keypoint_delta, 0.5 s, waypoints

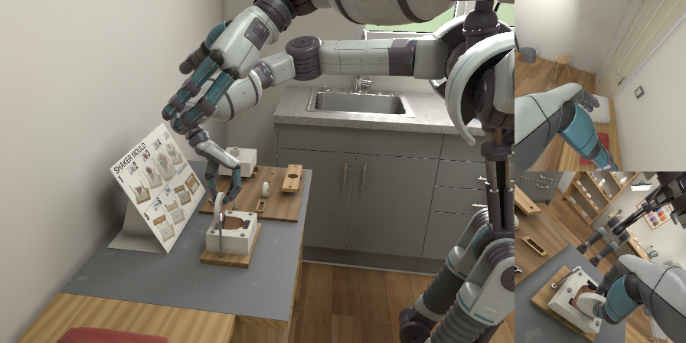R -96 629 1226, -5 96 -26, 99 1 -17, 11, tips 20 39 153, 28 70 155, 6 71 154. L -115 180 718, -76 63 20, 0 -30 96, 119, tips 21 14 152, 30 -130 154, 6 -130 154. Base. Camera 787, 0 41 91, 100 -1 0

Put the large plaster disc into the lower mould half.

R502511500508499499486499502t503526491i501481493m500492496 L500500500 B500500500
